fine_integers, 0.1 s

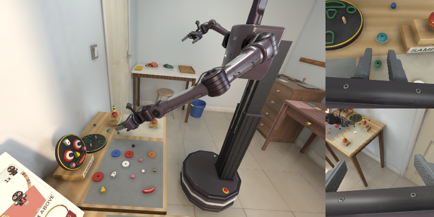R 354 -431 488, 63 61 -47, 70 -71 2, 110. L 729 291 47, 81 -7 -59, -9 -100 0, 25. Base. Camera 469 969 566, 3 -88 -47, -99 -8 9
35419,-43079,48797,-22305,-9348,-13483,11000,72935,29149,4683,27573,-1205,14081,2453,0,0,0

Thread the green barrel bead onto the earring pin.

35451,-43081,48789,-22304,-9342,-13476,11000,72972,29209,4603,27591,-1203,14074,2453,-7,18,-1
